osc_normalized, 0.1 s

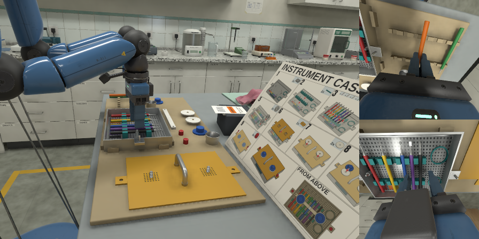R 439 -41 68, 0 1 -100, 17 -98 -1, 48. L 428 249 69, 0 1 -100, -1 100 1, 9. Base. Camera 395 -731 355, 23 90 -38, 97 -23 6

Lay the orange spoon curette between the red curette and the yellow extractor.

[0.144, -0.042, 0.006, -0.012, 0.005, 0.097, -0.14, 0.008, -0.146, 0.027, 0.000, 0.000, 0.000, 1.00, 0.000, 0.000, 0.000]
